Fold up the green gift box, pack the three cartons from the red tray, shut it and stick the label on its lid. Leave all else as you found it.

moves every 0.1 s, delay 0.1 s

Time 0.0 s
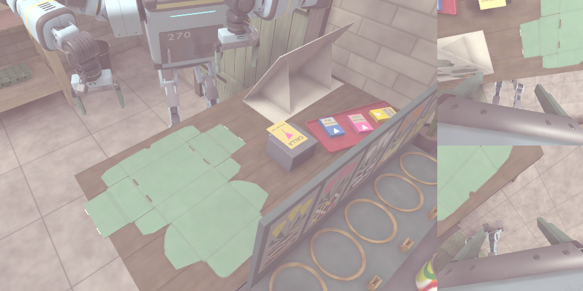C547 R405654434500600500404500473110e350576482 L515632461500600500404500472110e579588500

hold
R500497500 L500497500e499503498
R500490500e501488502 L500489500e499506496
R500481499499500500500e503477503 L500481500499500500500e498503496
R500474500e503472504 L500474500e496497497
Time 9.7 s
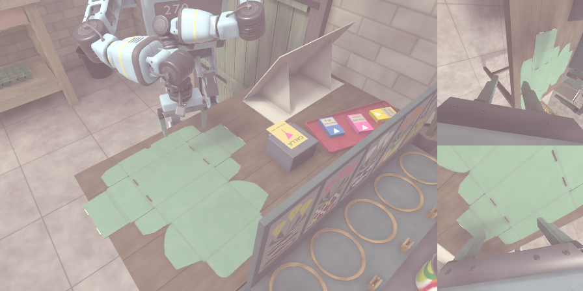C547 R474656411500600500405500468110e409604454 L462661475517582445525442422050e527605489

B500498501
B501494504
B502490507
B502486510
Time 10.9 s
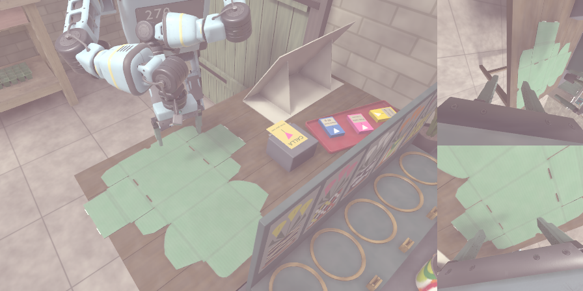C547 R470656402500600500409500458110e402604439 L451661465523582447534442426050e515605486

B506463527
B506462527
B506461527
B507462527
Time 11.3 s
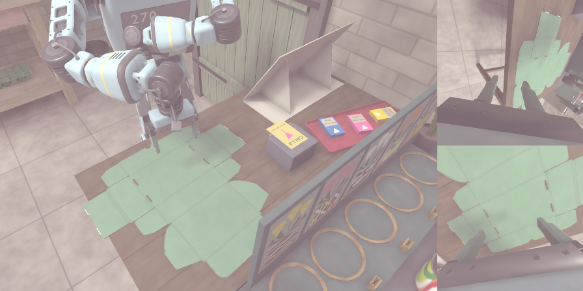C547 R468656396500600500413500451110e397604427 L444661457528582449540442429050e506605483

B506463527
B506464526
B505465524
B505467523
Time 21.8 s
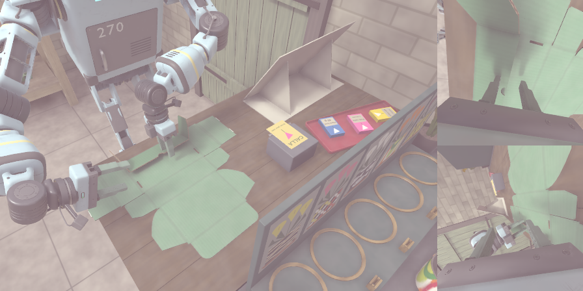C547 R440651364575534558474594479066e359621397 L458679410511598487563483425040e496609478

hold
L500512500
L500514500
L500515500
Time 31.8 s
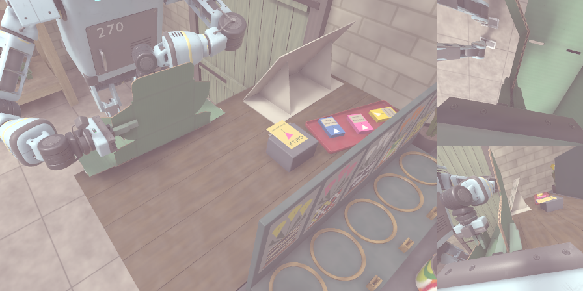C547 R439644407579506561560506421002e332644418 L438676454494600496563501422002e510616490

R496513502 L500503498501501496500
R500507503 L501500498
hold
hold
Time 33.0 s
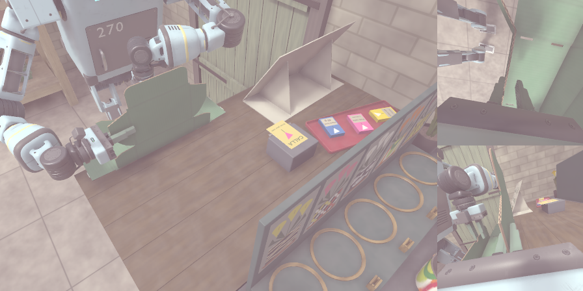C547 R436649407579499561561503421002e332646422 L438667455497600497555499417023e510610488

L507486519494516505500
L509494524494516504476
L509500527494516504500e524498527
L509502527494516504500
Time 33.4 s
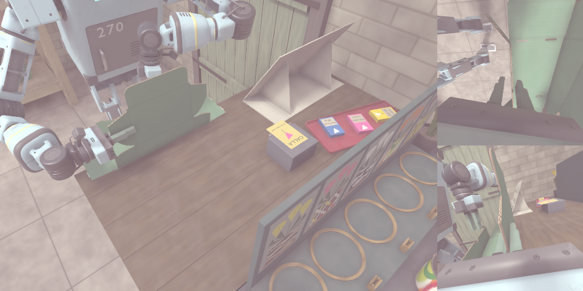C547 R436649408579499561561503421002e332646422 L441660462489599490534495406020e519607496

L510503527493516504500
L510504527493516504500
L511509524492516503500
L511515519492515503500
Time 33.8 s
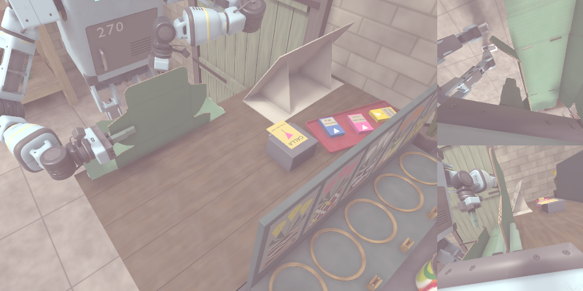C547 R436649408579499561561503421002e332646422 L445662472481597485514487402000e529608510

L510521512492515503500
L508525506491515502500
L506528500491515502500
L507527497491514502500e504505520
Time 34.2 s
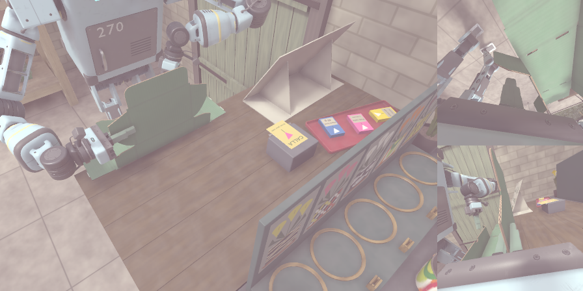C547 R436649408579499561561503421002e332646422 L450669479472594478492475403000e535611525

L516517498490514502500
L525505500490513502500
L528500497490512502500
L525500491490512501500
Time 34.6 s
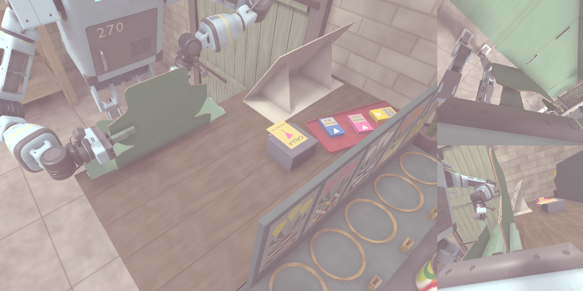C547 R436649407579499561561503421002e332647421 L455678479464589472473462412000e538610537

L522500483489512501500
L518500477489512501500
L512500472489511501500
L505500468488511501500e499494481
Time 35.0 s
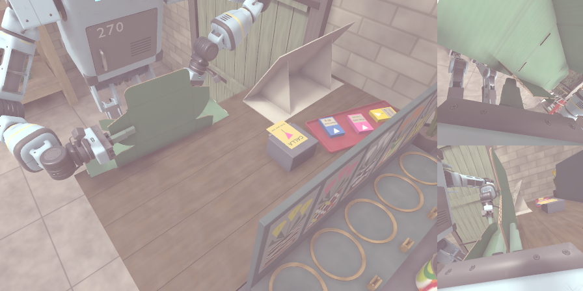C547 R436649407579498561561503421002e332647422 L465678473455583466458447426000e540603542

L495500466488511500500e498498475
R501505503 L487500469488511500500e495504474
L481500475487511500500e494509478
L479501483488510500500e494511483
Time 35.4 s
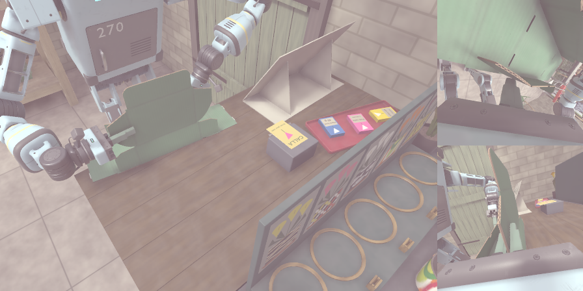C547 R436649407580498560560501420003e332647422 L464677461448576460448435444000e539602534

L477501490493506500500e494514488
L476500495e494518491
L477499501499500500500e494519496
L480500505e495517500
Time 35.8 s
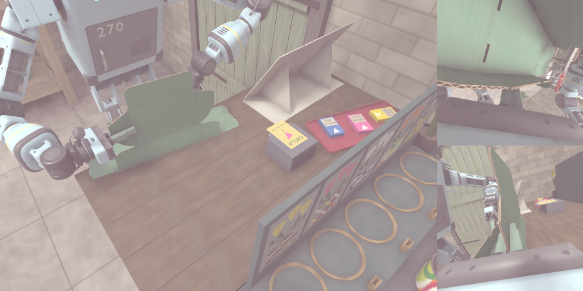C547 R437649407580499560560501420003e332646422 L456677456444571457444430457000e537608528

R499504502501499502500 L488499504
R499505501
R499505501
hold
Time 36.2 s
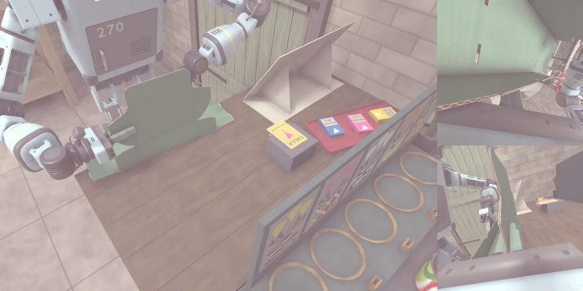C547 R436649407580499561561502420002e332646422 L449677457444571457444429457000e535613528

L503500499
L519500496
L537499494
L545497504498498499500
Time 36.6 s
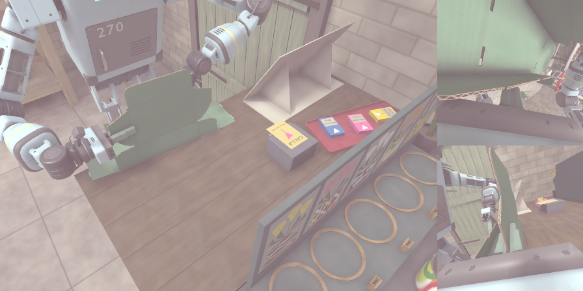C547 R436649407580499560560502420002e332646422 L452677457444571457444429457000e536610528

L545496517497495499500
L544495522495494498500
L545492516494493497500e506482543
L545488503494493497500e504481531
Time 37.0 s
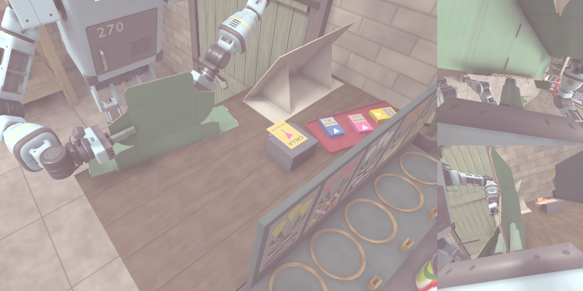C547 R436649407580499560560502420003e332646422 L473675463449569449445428458000e541601542

L544485489494493497500e501489522
L540489476494493497500
L535494467494493497500
L527501461
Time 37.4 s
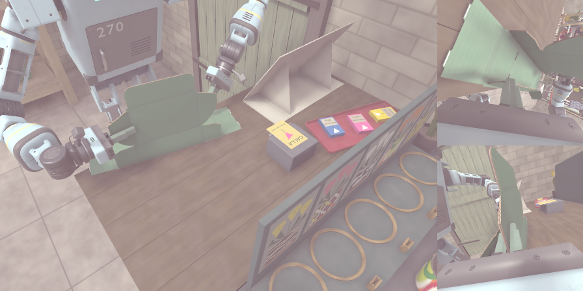C547 R436649407580499560560502420003e332646422 L491670457457566438447426459000e542595552

L516507459
L496516465499500500500
L477524477e494521469
L467526497e495525485
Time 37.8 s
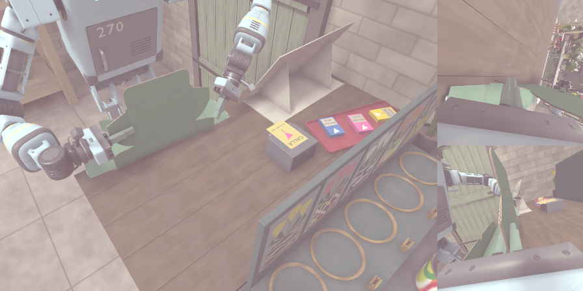C547 R435649406580500561560503420002e332646421 L497671441461564434447425460000e541597541

L467522514e496525503
R498498494498501501500 L505500498500499499510
L507500499500499499505
hold
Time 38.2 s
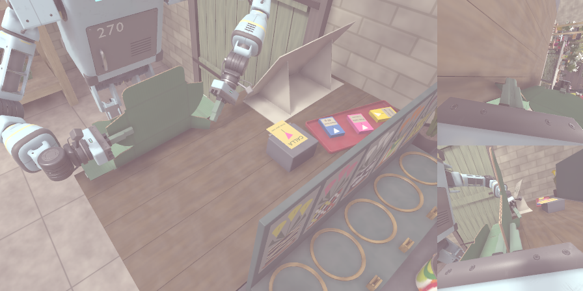C547 R434649406580500561560504420002e331646421 L496672440462563433447425460003e541599539

hold
R500501500
R500503500
R500506500500499501500
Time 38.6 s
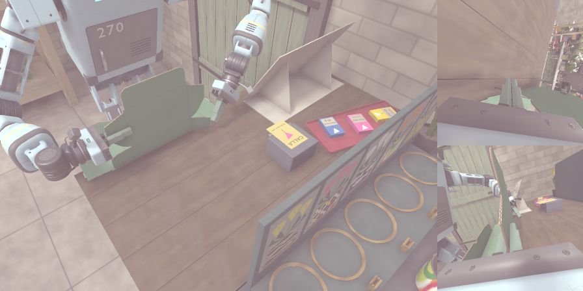C547 R434649406580500561561503421002e331646421 L496672440461563433447425460000e541599539

R499507501 L496502500501500500500
R498505503 L489507500502501501500
R496505505 L482511500502502501500
R496505505 L481513500502502501500
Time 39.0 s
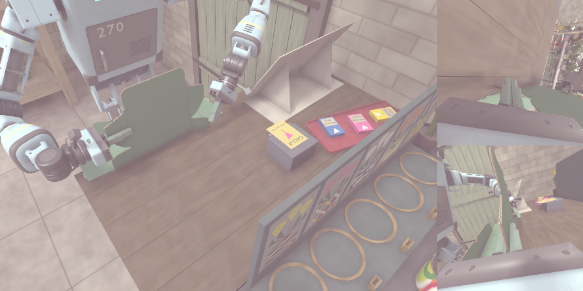C547 R434649406579500561561503421002e331646421 L494673440461564434447426460000e540600538

R497506505 L482511505
R498506503 L487505515
L489501524
L486500525
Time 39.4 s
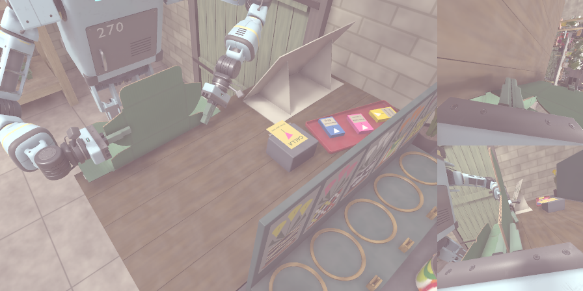C547 R433649407579500561561502421002e330646422 L486677444459565436447426459000e539606539

R499506501 L479500519
L473500512
L469500504e493518499
L468500495e492519488
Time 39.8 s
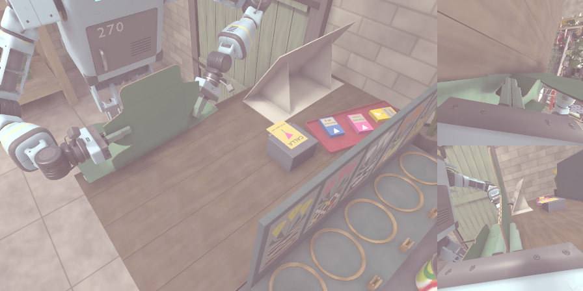C547 R433649407579500561561503421002e330646422 L477677452460565436447426459000e538613548

L471500487e491519482
L477501483501500501500e492517479
L484500480
L489500478
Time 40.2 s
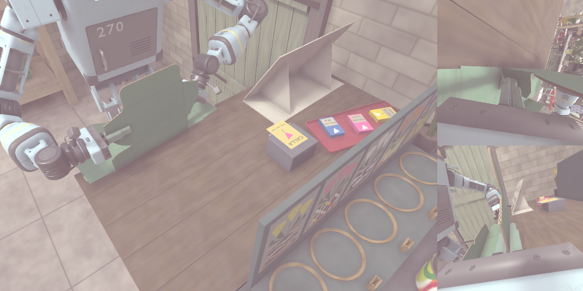C547 R433649407579500562561503421002e330645422 L466677447459565436447426458000e534621542

L494500477
L500500478
L502501484
L502501492
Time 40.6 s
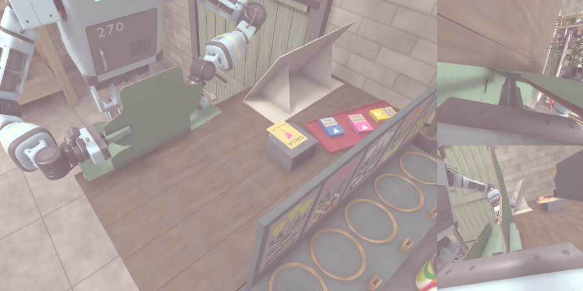C547 R433649407579500561561503421002e330646422 L464677438459565436447426458000e532623533

hold
L501500499
hold
L501499508
L500498527
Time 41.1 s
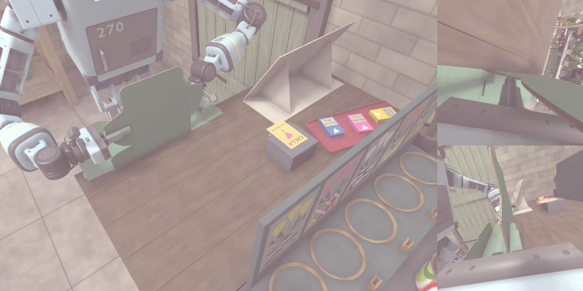C547 R433649407579500561561503421002e330646422 L464677437459565436447426458000e532622531

L506497540
L520496540500500499500
L531496535501500498500
L534496534502500498500e511467536
